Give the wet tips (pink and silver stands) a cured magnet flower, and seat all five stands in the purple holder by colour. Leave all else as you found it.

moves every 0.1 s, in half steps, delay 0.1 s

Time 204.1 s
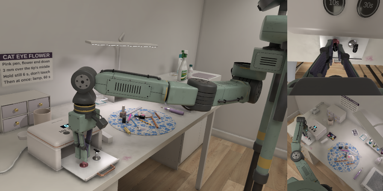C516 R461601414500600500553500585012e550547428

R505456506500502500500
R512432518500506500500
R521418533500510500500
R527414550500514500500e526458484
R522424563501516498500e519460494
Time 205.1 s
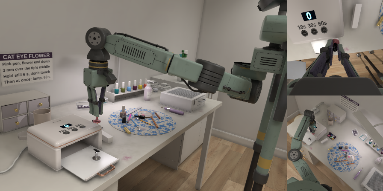C516 R465571442500600500572500569012e553532428

R473510600500524500500e465502541
R467520598500524500500e459504550
R461534590502522501500e454512553
R452548581502522501500
R449560567500518500500
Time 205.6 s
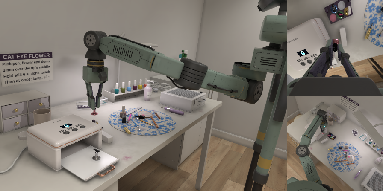C516 R457577467500600500585500552012e542533440

R452564557500516500500
R460560541502512501500
R475548522
R489528505
hold
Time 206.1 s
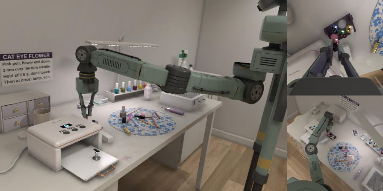C516 R447591478500600500590499543012e533541454

R500502500
hold
hold
R495506504492500497500
R493516507486500493500
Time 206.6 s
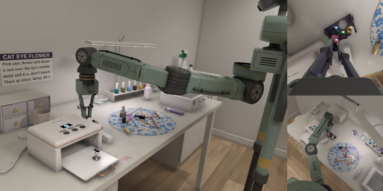C516 R447592478500600500590500544012e533542453

R494530508482500490500
R499542502483500493500
R500538500488500497500e492508519
R500526500
R499512502500500500500
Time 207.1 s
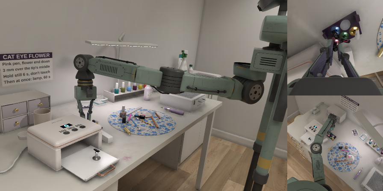C516 R446600479506599487590500543012e529544463

R500508500
R498504503
R498504503
R499504502509500504500
R503504495516500508500
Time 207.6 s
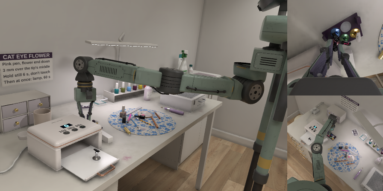C516 R445602480506599488590500543012e529545463

R504504491518500510500
R503502495514500507500
R501500498509500504500
hold
hold
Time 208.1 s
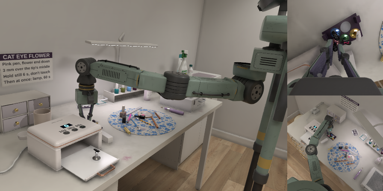C516 R446602479500600500590500543012e533547453

hold
R500502500500500500505
hold
R500500500
hold
R500492500
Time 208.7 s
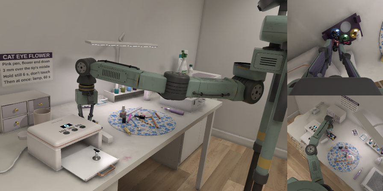C516 R446603479500600500590500543017e533547453

R500478500
R508454496500498500500
R524432490500496500500
R541422472500490500500e526458455
R552424456501484498500e540458440
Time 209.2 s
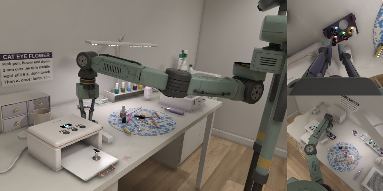C516 R448594478499600500590501545017e534543450

R555434433501480498500e544464435
R550450416499480497500e550474437
R540468402499478497500e548484443
R532482396501476498500e544492450
R527494390501476498500e539494457
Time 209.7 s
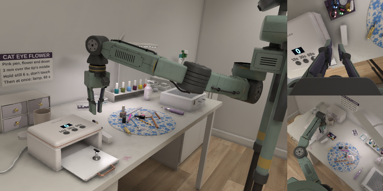C516 R461579460500600500581500559017e546535434

R525500389500476500500
R526512394500478500500
R525526406500480500500
R520550424498482499500
R510572453498484499500
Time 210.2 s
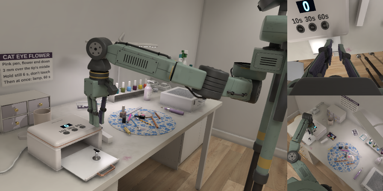C516 R468580432500600501567500574017e556536423

R500574483498490499500e504530491
R498556496500494500500
R498534499
hold
R499502502
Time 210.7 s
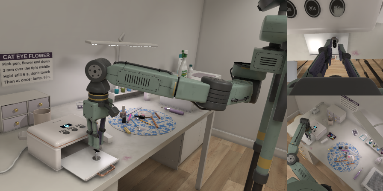C516 R469595426500600500560500580017e558543420

hold
hold
R500512500500500500509
R499524497
R499528497
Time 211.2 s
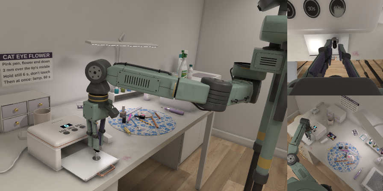C516 R468596426500600500560500580017e558544420

R501520498
hold
R500504500
hold
hold
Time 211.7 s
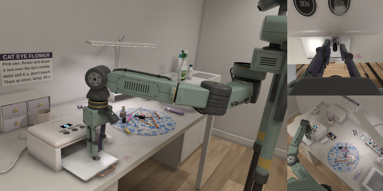C516 R469601426500600500560500580026e558546420

R500500500500498500484
hold
R500500500500500500500
hold
hold
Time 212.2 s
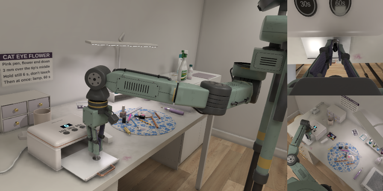C516 R468601426500600500560500580012e558547420

hold
R500498500
R500484500
R500466500500502500500
R501436498500512500500e496466507
R499412502500524500500e494450513
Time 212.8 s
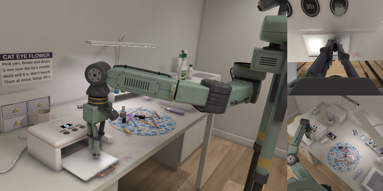C516 R469596426500600500561500579012e558545420

R496396517500544500500e488444521
R491398538500560500500e484450528
R486424563500572500500e476464532
R480448586500582500500e468476536
R476476600500586500500e464492539
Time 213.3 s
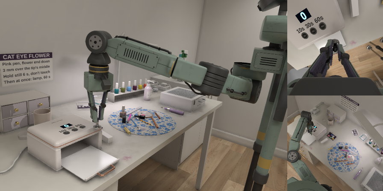C516 R466572437500600500594500534012e553532427

R472494605500586500500e462498542
R471510603500586500500e461506543
R469518600500584500500e457508548
R466528603500586500500
R466536600500584500500
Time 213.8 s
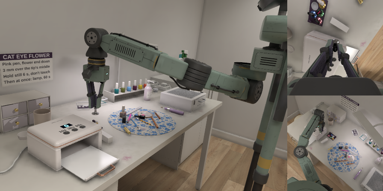C516 R458574464500600500591500458012e542534440

R462546602500582500500
R459554603502578501500e454524571
R463554593502566501500
R470548572502550501500
R480542547499532502500
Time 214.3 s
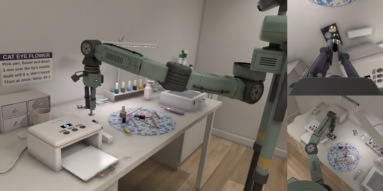C516 R449586487501600500551500414012e533539454

R489532524499514502500
R496518509
hold
hold
hold
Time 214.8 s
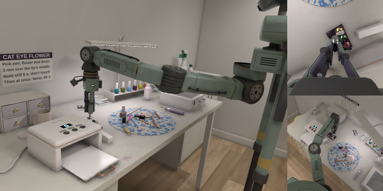C516 R447592492500600499542499409012e531543460

R497506498504500493500
R494516498507500486500
R496532499510500482500
R499542502508500484500
R500538500504500491500
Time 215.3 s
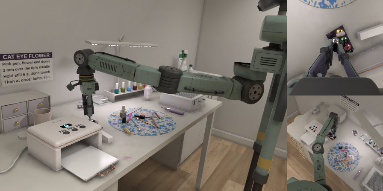C516 R447596492510599505542500409012e528545466

R499526502
R500514500
R498508499
R495504497
R494502498
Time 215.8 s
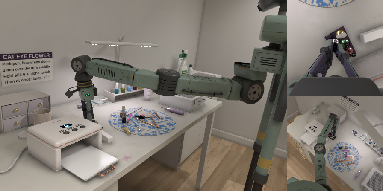C516 R446602492512599506542500409012e527548470

R498502499494500508500
R504502501492500516500e519496433
R507504500492500519500
R506504502494500515500
hold
